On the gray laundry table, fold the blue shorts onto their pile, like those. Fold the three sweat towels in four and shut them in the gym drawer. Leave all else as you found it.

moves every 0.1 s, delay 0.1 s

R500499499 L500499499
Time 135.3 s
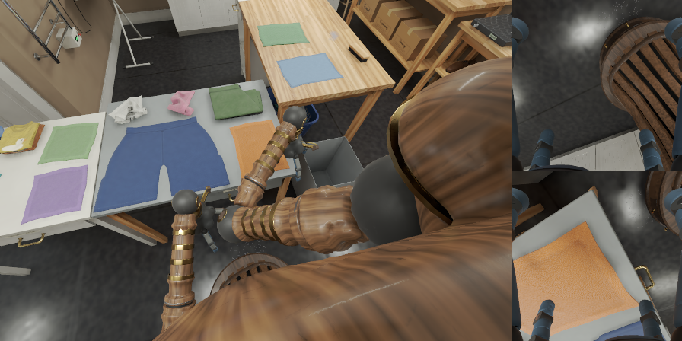C560 R535713382500600500412500453195t500390679i609500679m500609679r391500679e486656291 L445729310500600500588500547195t500610679i610500679m500390679r390500679e446676207 E471561

Li503500499r497500499
Li513500495r487500495
Li523500489r477500489
Li529500483r471500483
Li523500484r477500484
Li512500490r488500490
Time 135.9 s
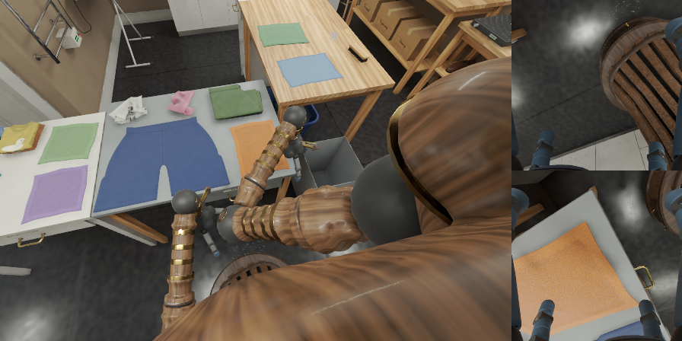C560 R535713382500600500412500453195t500390679i609500679m500609679r391500679e486656291 L445729310500600500588500547195t500610679i637500665m500390679r363500665e446676207 E471561

Li505500495r495500495
Li505500496r495500496
Li505500496r495500496
Ri503500499r497500499
Ri513500494r487500494 Li503500497r497500497
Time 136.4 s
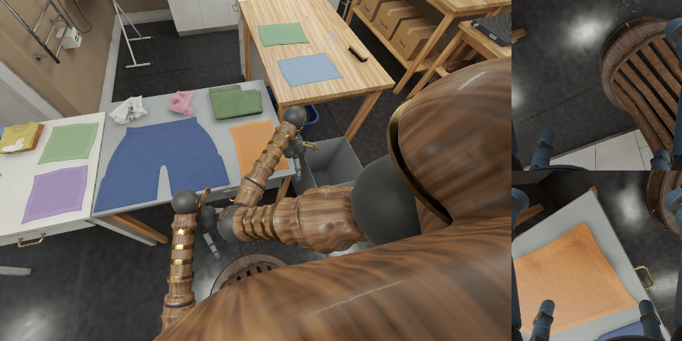C560 R535713382500600500412500453195t500390679i610500679m500609679r390500679e486656291 L445729310500600500588500547195t500610679i645500659m500390679r355500659e446676207 E471561

Ri523500489r477500489
Ri526500486r474500486
Ri521500486r479500486
Ri514500489r486500489
Ri505500495r495500495
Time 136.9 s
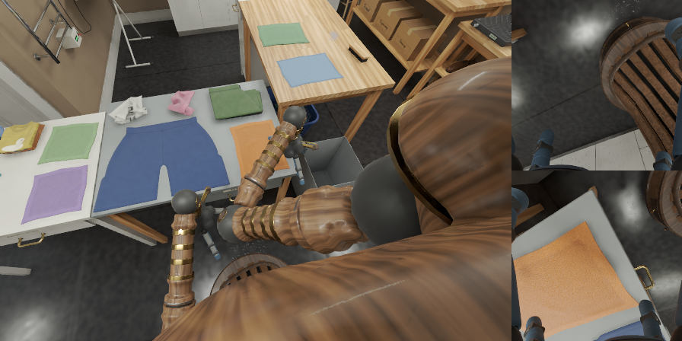C560 R535713382500600500412500453195t500390679i639500663m500609679r361500663e486656291 L445729310500600500588500547195t500610679i646500658m500390679r354500658e446676207 E471561

Ri505500496r495500496
Ri505500496r495500496
E510499
Ri504500496r496500496 E536497
E568494
E595492
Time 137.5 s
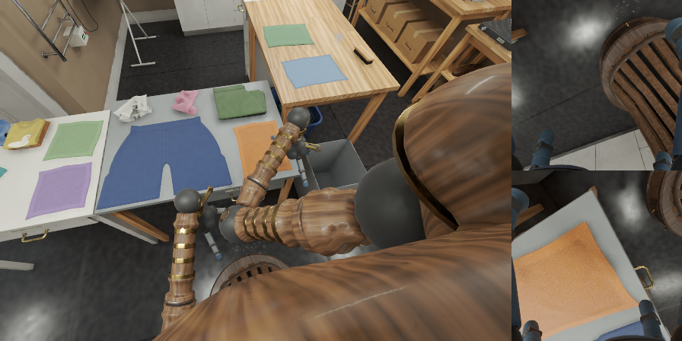C560 R542713380500600500410500457195t500390679i644500659m500609679r356500659e488656292 L449729312500600500590500543195t500610679i646500657m500390679r354500657e445676209 E474560

E605492
L500500499 E595493
E566495
hold
hold
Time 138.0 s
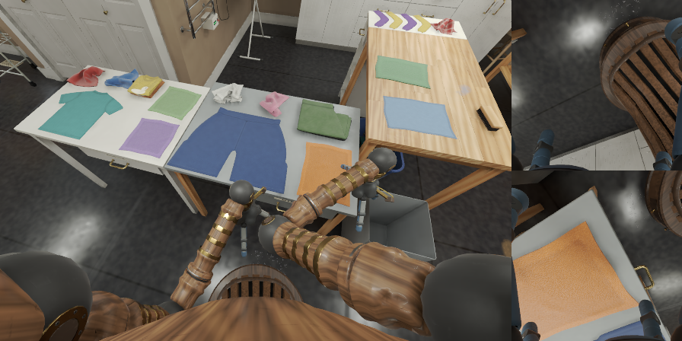C558 R608713341500600500400500506195t500390679i646500657m500609679r354500657e518657289 L493730326500600500600500494195t500610679i646500657m500390679r354500657e440676238 E503558

hold
hold
hold
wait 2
Re505506493
Re513514484
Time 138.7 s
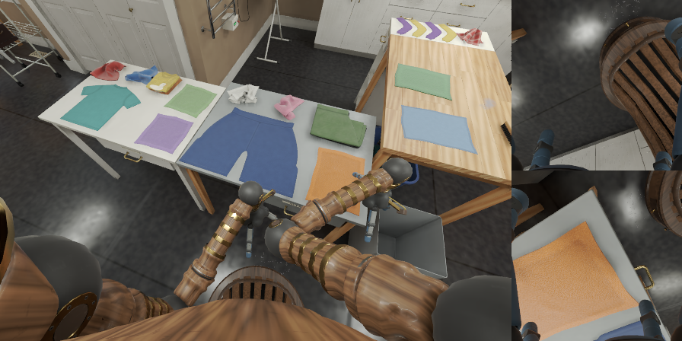C558 R611713337500600500400500509195t500390679i646500657m500609679r354500657e520657289 L496730326500600500600500491195t500610679i646500657m500390679r354500657e440677240 E505558

Re517517479
Re519517478
Re520516478
R500500499e521514479
Re522513480
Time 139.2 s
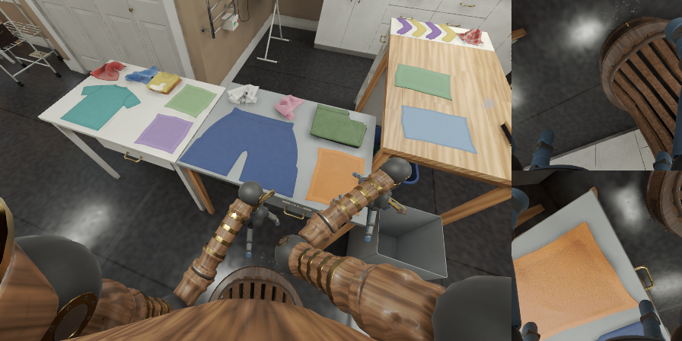C558 R611713337501600500400501509195t500390679i646500657m500609679r354500657e530667275 L496730326500600500600500491195t500610679i646500657m500390679r354500657e440676240 E505558

Re522512480
Re523512481
Re524510481
Re524509482
Re524508483
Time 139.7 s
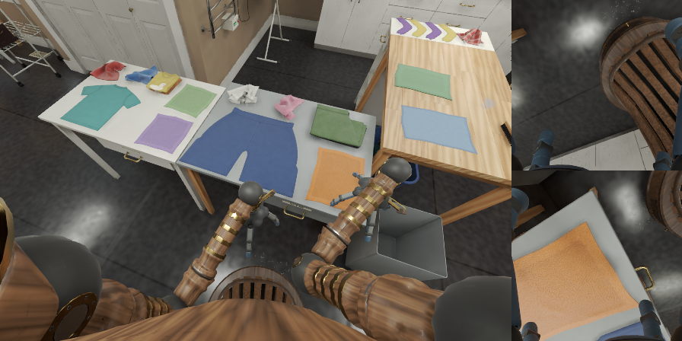C558 R611713338500600499400501509195t500390679i646500657m500609679r354500657e540672266 L496730326500600500600500491195t500610679i646500657m500390679r354500657e440677240 E505558

Re524507483
Re524505484
Re523504485
Re518503489
hold
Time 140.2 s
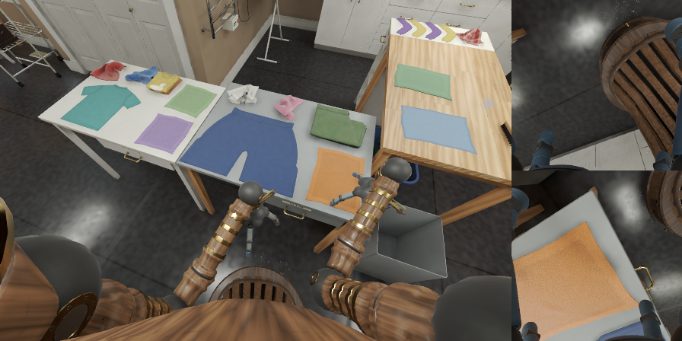C558 R611714338500600499400501509195t500390679i646500657m500609679r354500657e555676255 L496730327500600500600500491195t500610679i646500657m500390679r354500657e440677240 E505558

hold
hold
R492500499500502500500t500506500m500495500e492500501 L497497504500502500500t500494500m500506500
R486501499500504500500t500512500m500489500e482499503 L495494508500504500500t500489500m500511500
R482502500500505500500t500512500m500489500e477498503 L494492511500505500500t500488500m500512500
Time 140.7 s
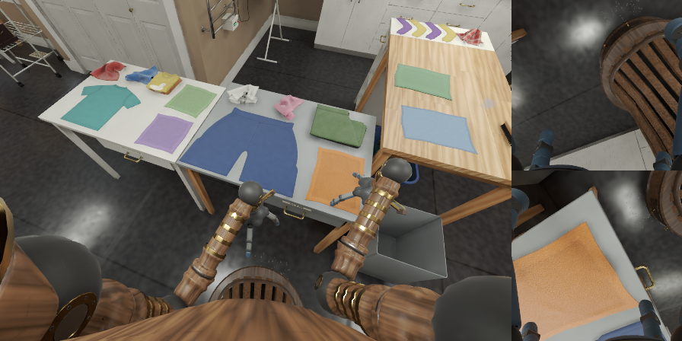C558 R610714338500600500401500511195t500392679i646500657m500608679r354500657e555676255 L495730327500600500599500490195t500608679i646500657m500392679r354500657e440677241 E505558

R481502500500506500500t500509500m500489500 L493492512500506500500t500491500m500511500
R479502499500507500500t500506500m500489500 L493492513500507500500t500494500m500511500
R478502499500507500500t500504500m500489500 L493492513500507500500t500495500m500511500
R478502499500507500500t500505500m500489500 L493491514500507500500t500495500m500511500
R477501499500507499500t500507500m500489500 L492491515500507500500t500493500m500511500
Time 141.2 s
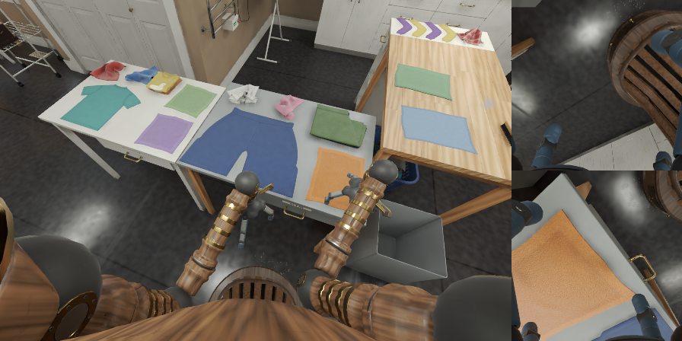C558 R599715338500600500402499522162t500407679i646500657m500589679r354500657e541674256 L492725334500600500598500478162t500593679i646500657m500411679r354500657e442677246 E505558

R475501499499507499500t500508500m500489500 L491491516501507500500t500492500m500511500
R474501499499508500500t500508500m500489500 L491491517501508500500t500492500m500512500
R474501499500508500500t500508500m500489500 L491491517500508500500t500492500m500512500
R473501499500508500500t500508500m500489500 L490491519500508500500t500492500m500512500
R472501498500509500500t500508500m500488500e468488502 L489492519500509500500t500492500m500512500
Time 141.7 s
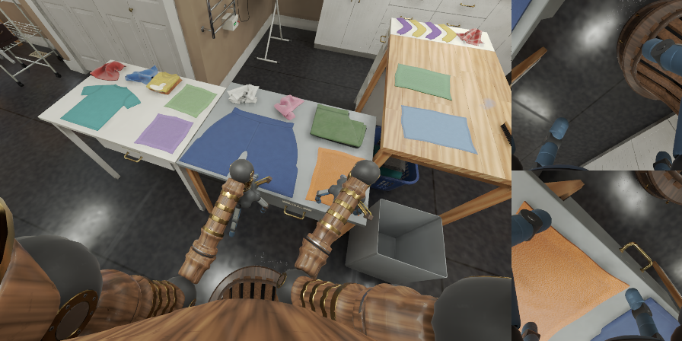C558 R585716338500600500407500538131t500420679i646500657m500571679r354500657e523669256 L487720345500600500593500462130t500580679i646500657m500430679r354500657e444677255 E505558

R470500499500509500500t500508500m500488500e458481507 L490492520500509500500t500492500m500512500
R469500499499509500500t500508500m500488500e455477509 L490492521500509500500t500492500m500512500
R469500498499510500500t500511500m500487500e454473509 L489491522501510500500t500489500m500512500
R469499498500510500500t500512500m500487500e460475504 L488492521501510500500t500488500m500513500
R469498498500510500500t500512500m500494500 L488492522500510500500t500488500m500506500
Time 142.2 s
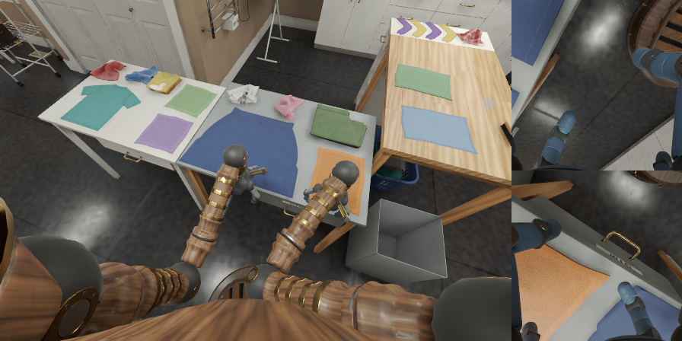C558 R570717337500600500415500553103t500433679i646500657m500555679r354500657e504659258 L482717355500600500585500447101t500567679i646500657m500446679r354500657e445676263 E505558

R469498498500510499500t500513500m500494500 L489492522500510500500t500487500m500505500
R469498497500510500500t500513500 L489491523501510500500t500487500
R468497497500510500500t500504499i500500501m500493498r500500501 L488492523501510501500t500497499m500506499
R468497497500510500500t500512496i495500504m500480493r505500504 L488492523500510501500t500488496i495500504m500520493r505500504
R467496497499510500500t500502500i499500500m500499500r501500500 L488492523500510500500t500498499i500500501m500501499r499500500
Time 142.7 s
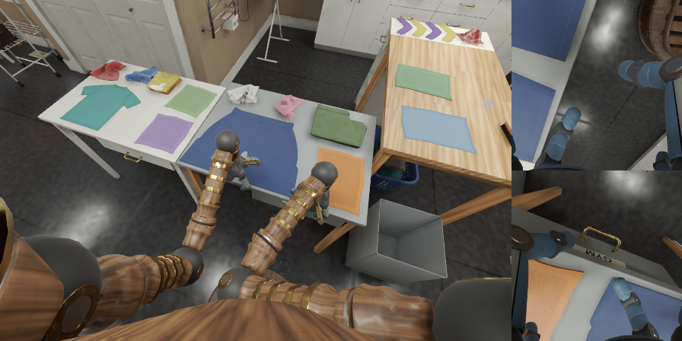C558 R553716337500600501427500568073t500451679i646500657m500544679r354500657e488649254 L476713368500600500573500432074t500549679i646500657m500455679r354500657e447674274 E505558

R468496497499511500500t500509498i498500501m500492497r502500501 L489493523501510500500t500490498i497500503m500509497r503500503
R468495497500511500500t500499502i505500496m500511503r495500496 L489493523501511500500t500501502i503500498m500489503r498500498
R469495496500510500500t500499501i508500493m500508502r492500493e479478493 L488493523500510500500
R469494496500510501500 L488493522500510500500r498500498
R469494496500510501500i504500497r496500497 L489494522501510500500
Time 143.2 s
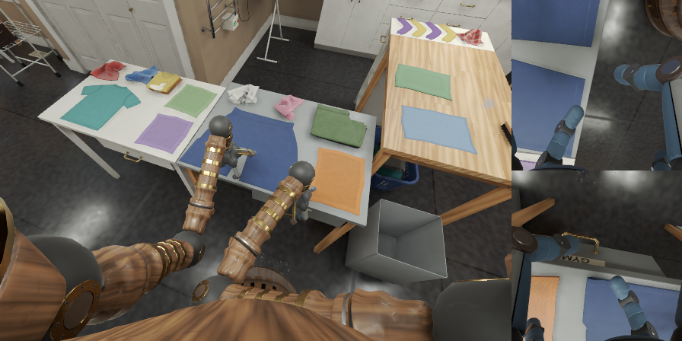C558 R535714335500600500443500582065t500457678i643500661m500541678r357500661e477638249 L469709382500600499558499418065t500543678i645500658m500459678r356500659e447671285 E505558

R471494496500509500500 L489494522501510500500
R472494496500509500500 L490493521501510501500
R472493496500510500500 L490494521501509501500
R472493496500510500500 L490494521501509500500
R473493496500509500500 L490495520500509500500
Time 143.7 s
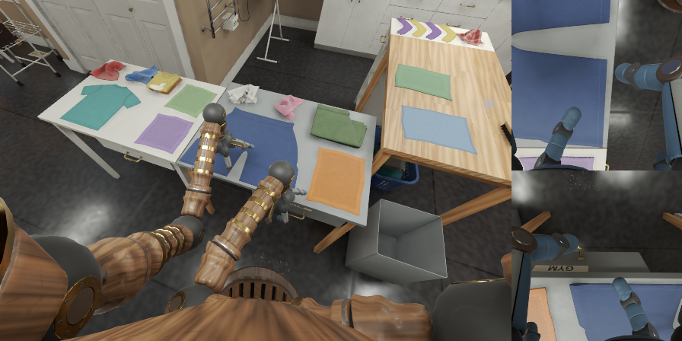C558 R518711334500600500459500591069t500456679i646500657m500544679r354500657e468627243 L463706394500600500541500409069t500544679i646500658m500455678r354500657e446667296 E505558

R474493495500508500500 L490495519500509500500
R475493496500508501500e488480495 L491495519501508500500
R477493496500508501500e485472500 L491496518501508500500
R478493496500508500500e483466503 L491496517501508500500
R478493496500507500500e487472501 L491496516501507500500
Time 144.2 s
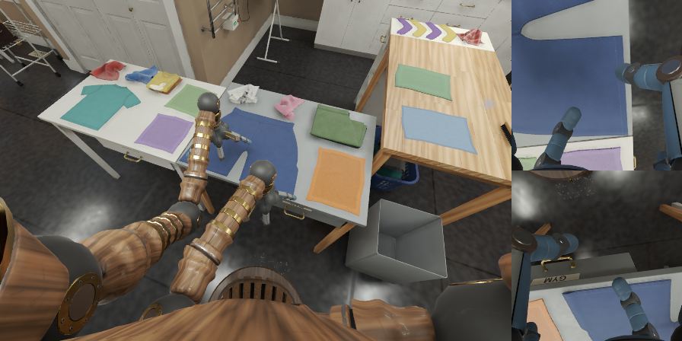C558 R503707332499600500477500597069t500456679i646500657m500544679r354500657e459612239 L456705407500600500523499403069t500544679i646500658m500455678r354500657e443661308 E505558

R480493496500507500500 L492497515500507500500e491491516
R481493496500506500500 L493496515500507500500e487490516
R482494496500506500500 L493496513501506500500e485490514
R484494496500506500500 L493496512501505500500e485490513
R485494497500505500500e499497494 L494497511501505500500e487490513
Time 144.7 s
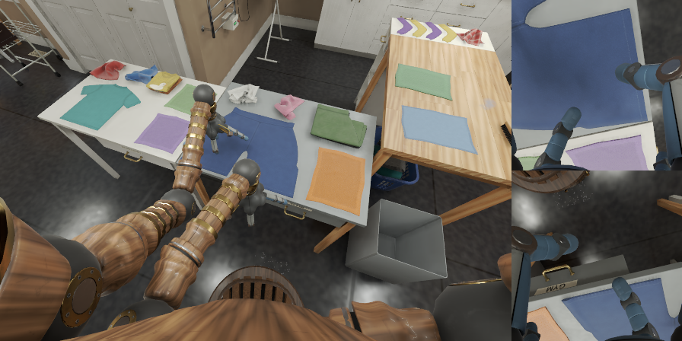C558 R492703330500600500489500599069t500456679i646500657m500544679r354500657e456603236 L452703415500600500511500401069t500544679i646500658m500455678r354500657e437656315 E505558

R487495497500505500500e498494498 L495497510500505500500e490491511
R493497498e497491502 L497498505500503500500e494494508
R498499499e498495504
hold
L501499499
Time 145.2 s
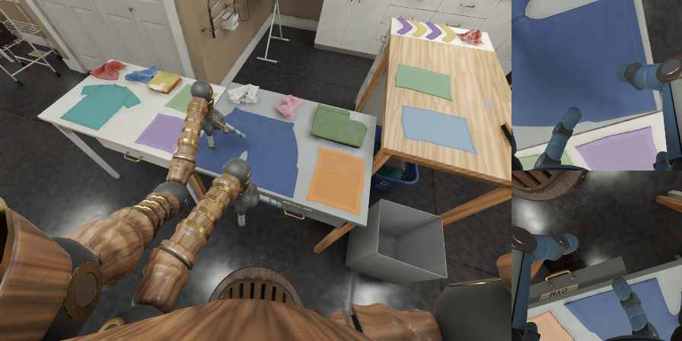C558 R487702330500600500495500600069t500456679i646500657m500544679r354500657e455601235 L450702419500600500505500400069t500544679i646500658m500455678r354500657e434653318 E505558

hold
hold
R501499498 L501498498
L502498498
hold
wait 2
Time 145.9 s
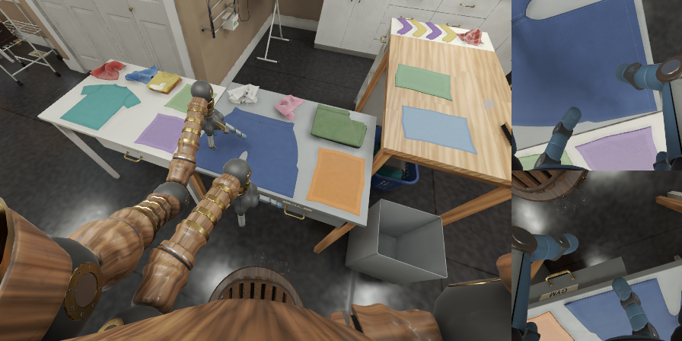C558 R487702329500600500495500600069t500456679i646500657m500544679r354500657e455601234 L450702419500600500505500400069t500544679i646500658m500455678r354500657e434654318 E505558

Le496498502
Le488496503
Le482494504
Le480493505
Le480493505
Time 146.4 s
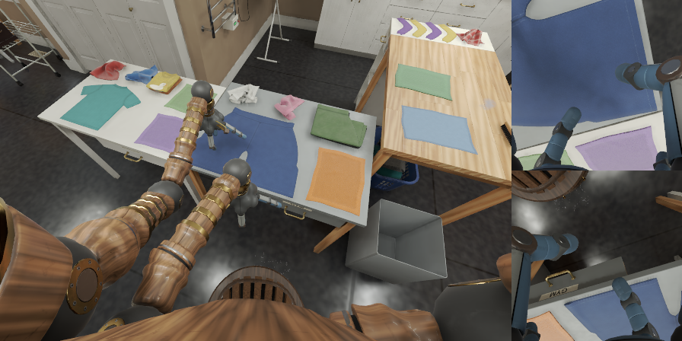C558 R487702329500600500495500600069t500456679i646500657m500544679r354500657e455601234 L450702419500600500505500400069t500544679i646500658m500455678r354500657e428652319 E505558

Le480492505
Le480491506
Le479489506
Le479489506
Le479488507
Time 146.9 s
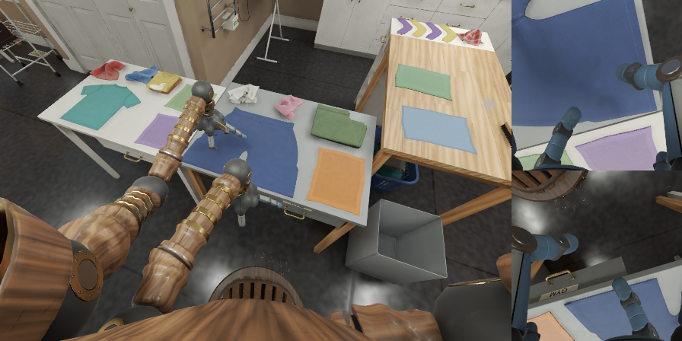C558 R487702329500600500495500600069t500456679i646500657m500544679r354500657e455601234 L450702419500600500505500400069t500544679i646500658m500455678r354500657e419649321 E505558

Le480487507
Le480485508
Le480483508
Le480482509
Le481481509
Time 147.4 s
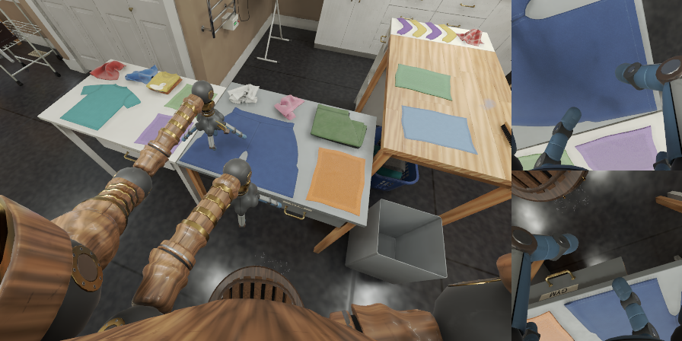C558 R487702329500600500495500600069t500456679i646500657m500544679r354500657e455601234 L450703419500600500505500400069t500544679i646500658m500455678r354500657e406640325 E505558

Le482480510
Le482479510
Le483478511
Le484476511
Le486475511
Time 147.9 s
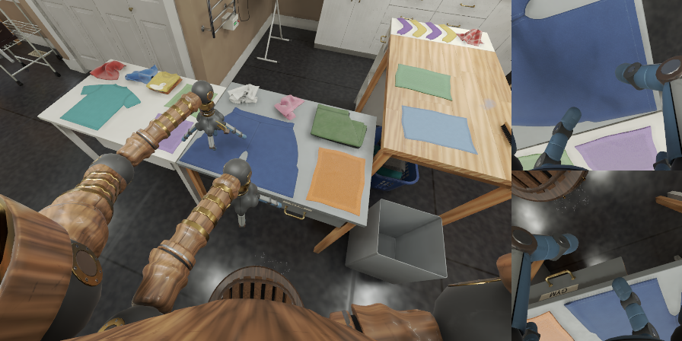C558 R487702329500600500495500600069t500456679i646500657m500544679r354500657e456601234 L450702419500600500505500400069t500544679i646500658m500455678r354500657e398631329 E505558

Le487474512
Le489473512
Le491472513
Le492472512
Le494472512
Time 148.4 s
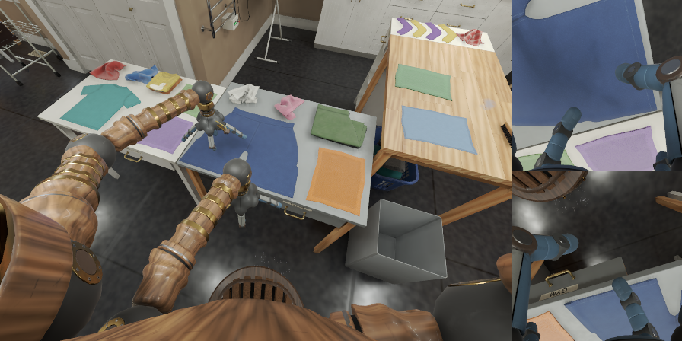C558 R487702329500600500495500600069t500456679i646500657m500544679r354500657e456601234 L450703419500600500505500400069t500544679i646500658m500455678r354500657e389614336 E505558

Le496471513
Le498470513
Le501472513
Le502471512
Le504472512
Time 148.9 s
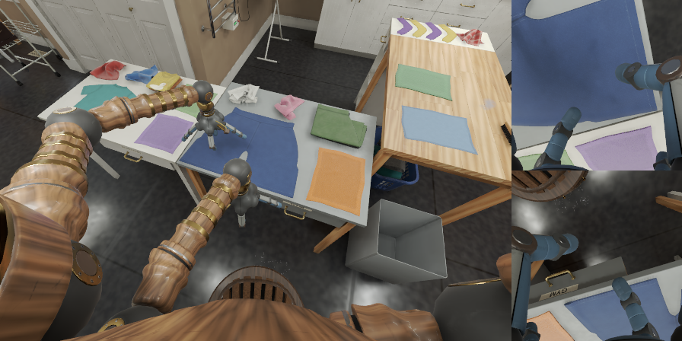C558 R487702329500600500495500600069t500456679i646500657m500544679r354500657e456601234 L451703419500600500505500400069t500544679i646500658m500455678r354500657e388600341 E505558

Le504479509
hold
hold
hold
hold
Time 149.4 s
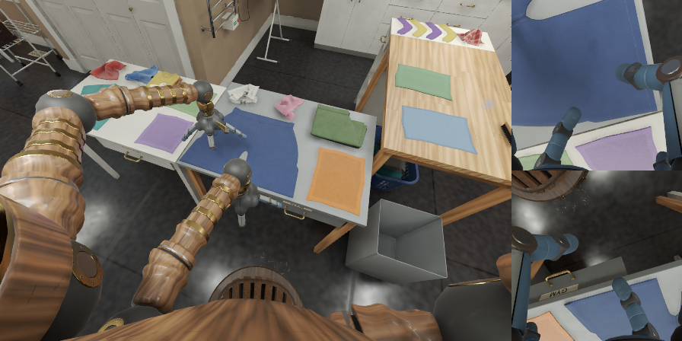C558 R487702329500600500495500600069t500456679i646500657m500544679r354500657e456601234 L450702419500600500505500400069t500544679i646500658m500455678r354500657e389591345 E505558

hold
R502499500
R502499501501501501500
R502499501e502505502
R502498502501501501500e503508502
R502498503501502501500e502507503
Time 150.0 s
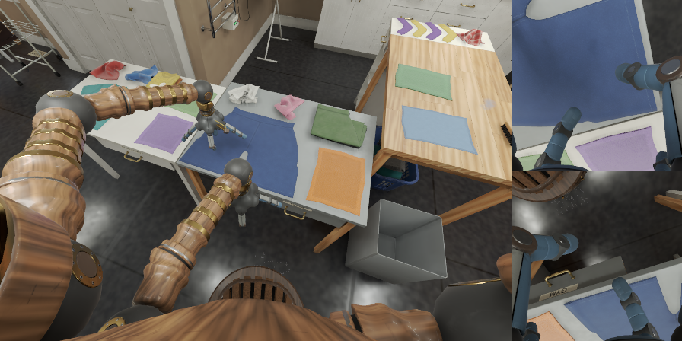C558 R487702330499600501496499600069t500456679i646500657m500544679r354500657e456603234 L450702419500600500505500400069t500544679i646500658m500455678r354500657e389591345 E505558

R502498504502502502500e503508504
R503498505502502502500e503508503
R503497506502502502500e504510504
R503497507502502503500e504511504
R502496508503502503500e505512504
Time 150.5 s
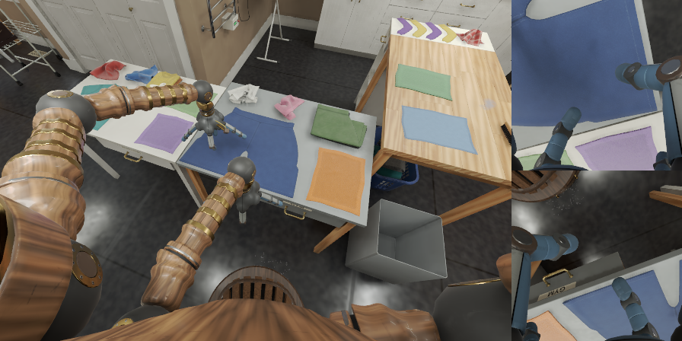C558 R488701333496600504500496600069t500456679i646500657m500544679r354500657e457606234 L450702419500600500505500400069t500544679i646500658m500455678r354500657e389591345 E505558

R502496508503503503500e506513504
R502495509503503504500e506514504
R503494510503502504500e507516505
R502493510503502504500e508517505
R502493510503502505500e509518504
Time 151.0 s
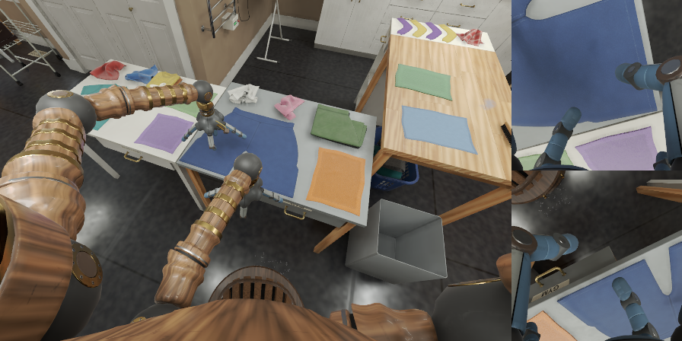C558 R489698339491599509505491600069t500456679i646500657m500544679r354500657e460613235 L450702419500600500505500400069t500544679i646500658m500455678r354500657e388591345 E505558

R501492511504502505500e509517504
R501491511504502505500e510518504
R499490511504501506500e511519504
R499489511504500506500e512520505
R499487510504500506500e513521505
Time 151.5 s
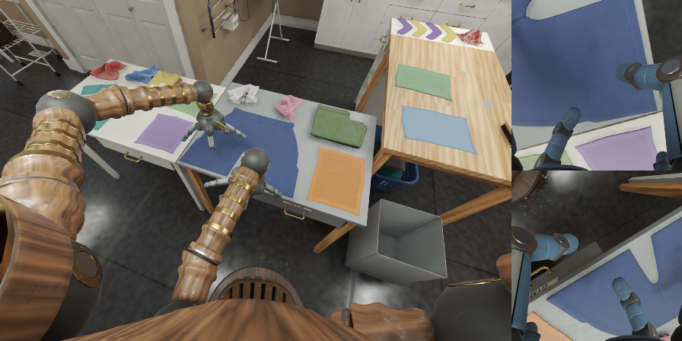C558 R488694346482597516509486599069t500456679i646500657m500544679r354500657e466623236 L450702419500600500505500400069t500544679i646500658m500455678r354500657e388591345 E505558

R498487509504500507500e514521504
R496486509505499507500e515521504
R495485508505498507500e516522505
R494484506504497507500e517522506
R494483504504496507500e519522507
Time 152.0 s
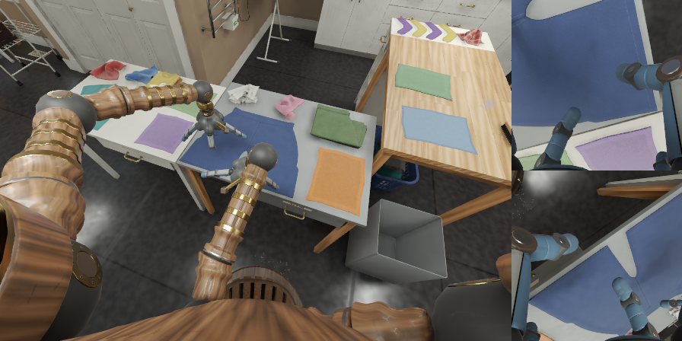C558 R485686352471593523510479597069t500456679i646500657m500544679r354500657e474634237 L450702419500600500505500400069t500544679i646500658m500455678r354500657e388591345 E505558

R492482503504494507500e520522507
R490481501504493507500e521522507
R488480499504492507500e521521508
R486480497505490508500e522521508
R483479496506487507500e524520509
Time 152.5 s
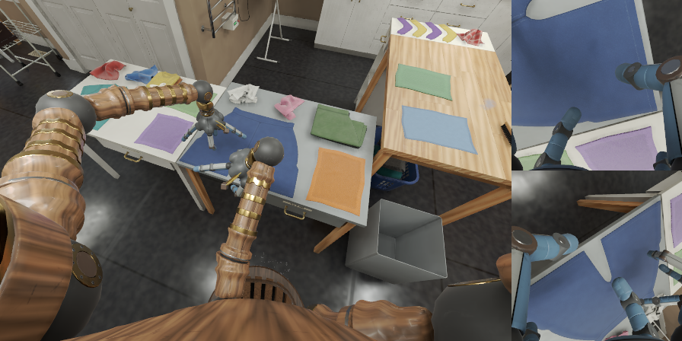C558 R478675353456586525500472596069t500456679i646500657m500544679r354500657e487649239 L450702419500600500505500400069t500544679i646500658m500455678r354500657e388591345 E505558

R479478494506485507500e525520511
R474477492507482507500e525519513
R469477491508480507500e525518515
R465479490508479508500e524515517
R465482490508480508500e521512518
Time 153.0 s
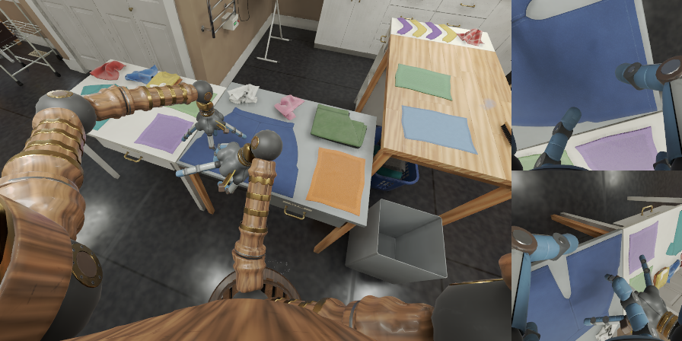C558 R465664350441578520477460589069t500456679i646500657m500544679r354500657e498657244 L450702419500600500505500400069t500544679i646500658m500455678r354500657e388591345 E505558

R467486491506483507500e518510518
R469491491503486506500e517508518
R471495491501488506500e517506517
R474499490499491505500e516506517
R477503488496493504500e516506516
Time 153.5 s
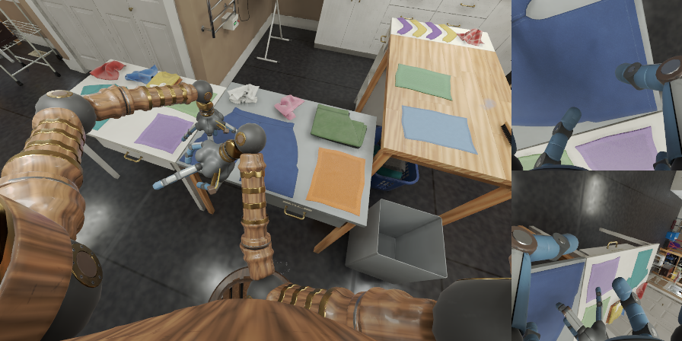C558 R445658344429570505456450574069t500456679i646500657m500544679r354500657e511664254 L450702419500600500505500400069t500544679i646500658m500455678r354500657e388591345 E505558

R479507486494493503500e516505515
R480508485493494503500e516504515
R481509483492496502500e514504513
R481508481491497500500e511503512
R480506481490498499500e508500513
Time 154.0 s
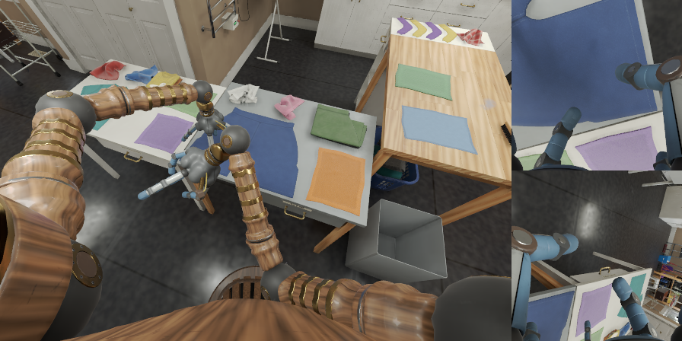C558 R434661336427568489449457575069t500456679i646500657m500544679r354500657e518666259 L450702418500600500505500400069t500544679i646500658m500455678r354500657e388591344 E505558

R480503482490499499500e504498513
R480499482490501498500e500497514
R479496483490502496500e498496515
R479494485491503495500e496494517
R481494486491504494500e495493516
